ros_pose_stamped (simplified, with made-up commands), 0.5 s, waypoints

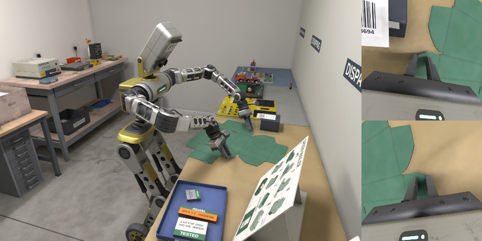R 518 -96 842, 50 11 -86, -20 -95 -24, 23. L 589 256 846, 42 -28 -86, -19 -96 21, 24. Base. Camera 700 -1183 1538, -34 84 -42, 93 37 -2
right_pose: {position: {x: 0.5175, y: -0.0955, z: 0.8417}, orientation: {x: -0.955, y: 0.127, z: -0.251, w: 0.091}}
right_gripper: {position: 0.0230}
left_pose: {position: {x: 0.5894, y: 0.2563, z: 0.8457}, orientation: {x: 0.962, y: -0.070, z: 0.229, w: 0.127}}
left_gripper: {position: 0.0237}
base: {forward: 0.0000, left: 0.0000, turn_left: 0.000}

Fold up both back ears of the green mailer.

right_pose: {position: {x: 0.5178, y: -0.0932, z: 0.8428}, orientation: {x: -0.956, y: 0.125, z: -0.250, w: 0.092}}
right_gripper: {position: 0.0219}
left_pose: {position: {x: 0.5824, y: 0.2199, z: 0.8898}, orientation: {x: 0.964, y: -0.073, z: 0.228, w: 0.120}}
left_gripper: {position: 0.0224}
base: {forward: -0.0001, left: 0.0000, turn_left: 0.000}
